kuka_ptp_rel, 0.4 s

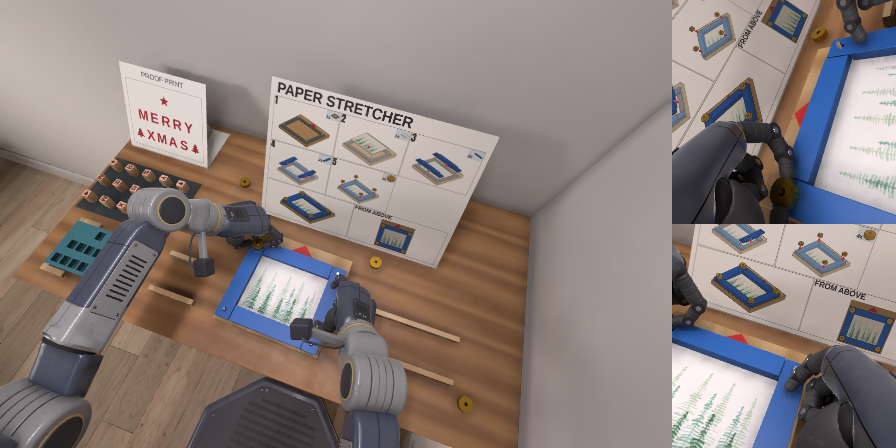R joints -9 -12 -4 100 14 -46 17, 407 -59 846, 1 43 -90, 100 -3 0, 44, tips 16 7 123, 15 89 124, 6 43 74, -10 40 66, -22 39 59. L joints 1 10 -1 82 28 -67 -50, 482 124 833, 0 0 -100, -71 70 0, 7, tips 9 -31 107, 28 -62 108, 6 -44 70, -10 -41 62, -21 -41 56. Torso joints 686. Base. Camera 261 -104 1470, 45 12 -88, 33 -94 4

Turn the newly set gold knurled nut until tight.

R: PTP_REL {A1 0.00, A2 0.01, A3 -0.03, A4 0.00, A5 -0.05, A6 -0.01, A7 0.05}
R: GRIP(46.8)
R: SET_index({index_x 0.7, index_y 1.1, index_z 1.5})
L: GRIP(9.6)
L: SET_thumb({thumb_x -4.4, thumb_y 10.3, thumb_z 1.2})
L: SET_index({index_x 4.7, index_y -9.0, index_z 2.0})
